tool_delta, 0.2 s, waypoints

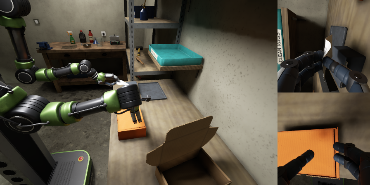R -6 450 477, 16 96 24, 22 20 -96, 34, tips 0 -26 145, 12 26 147, -12 25 146. L -152 442 825, 96 24 15, -24 97 -5, 0, tips 0 6 145, 12 -8 146, -12 -6 147. Base. Camera 599, 1 55 84, 100 -1 0

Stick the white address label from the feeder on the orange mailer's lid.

R500500500500500500499t500500500i500500500m500500500 L568496507496501500500t500495498i500505498m500505498 B500500500
